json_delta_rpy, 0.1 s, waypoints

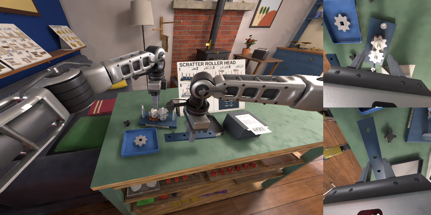R 401 -118 78, 0 0 -100, 100 9 0, 32. L 563 14 125, -1 0 -100, 99 -15 -1, 62. Base. Head -1 36. Camera 127 -2 414, 81 -1 -59, -2 -100 0

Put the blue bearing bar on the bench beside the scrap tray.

{"right": {"position": {"x": -8.1, "y": -4.9, "z": -49.0}, "rotation": {"roll": 0.3, "pitch": 0.0, "yaw": -0.9}, "grip": 0.16}, "left": {"position": {"x": 1.8, "y": -7.0, "z": 0.0}, "rotation": {"roll": -0.1, "pitch": -0.1, "yaw": 0.0}}, "base": {"forward": -0.1, "left": 0.0, "turn_left": 0.0}, "head": {"pan": 0.1, "tilt": -0.1}}
